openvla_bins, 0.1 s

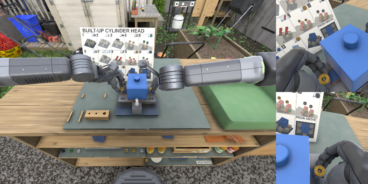R 73 -14 557, -31 53 79, 44 -66 61, 20, tips 14 29 124, 24 63 125, 7 66 126, -10 40 59, -22 40 53. L -83 -15 558, 33 70 63, -21 71 -67, 18, tips 16 -29 124, 24 -62 125, 6 -62 124, -10 -40 58, -21 -40 53. Base. Head 0 45. Camera 495, 0 -68 -73

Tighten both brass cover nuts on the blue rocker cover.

128 128 128 129 144 145 10 128 129 128 128 128 128 128 128 128 128 128 128 128 128 128 129 128 128 127 143 143 9 128 128 128 128 128 128 128 128 128 128 128 128 128 128 128 128 128 128 128 128
